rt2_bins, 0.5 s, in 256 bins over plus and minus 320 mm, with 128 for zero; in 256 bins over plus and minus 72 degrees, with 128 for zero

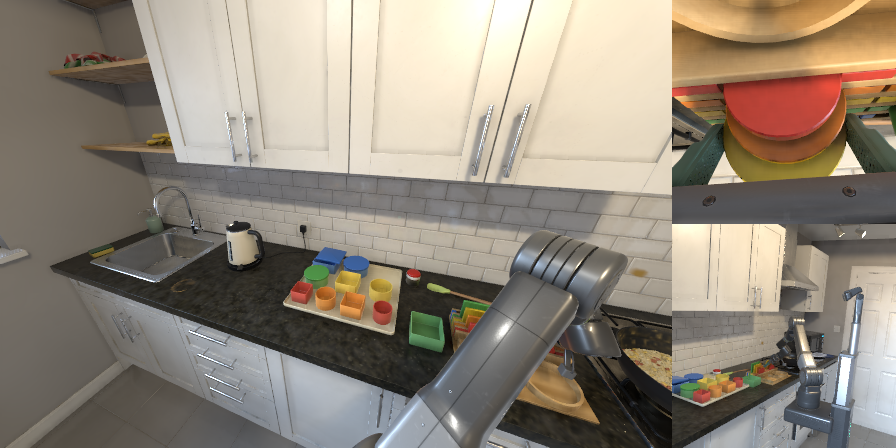R 598 -462 74, 71 -5 -71, 7 100 0, 100. Base. Camera -79 22 691, 88 25 -40, 27 -96 0

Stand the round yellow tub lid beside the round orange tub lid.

0 128 128 125 128 128 128 37 128 128 128
